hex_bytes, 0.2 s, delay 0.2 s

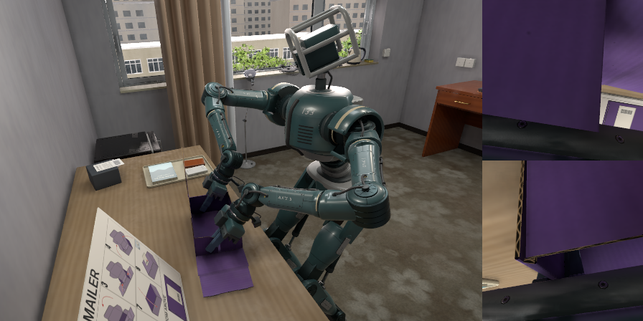R -160 611 891, -53 84 -12, 22 0 -97, 6. L -115 607 679, -65 74 -15, 23 0 -97, 2. Base. Camera 1437, -2 43 90, 100 4 0

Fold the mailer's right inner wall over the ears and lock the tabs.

7FD7F48127EA7B57F3D5F8147FF8247E37FC80BFFF800800800
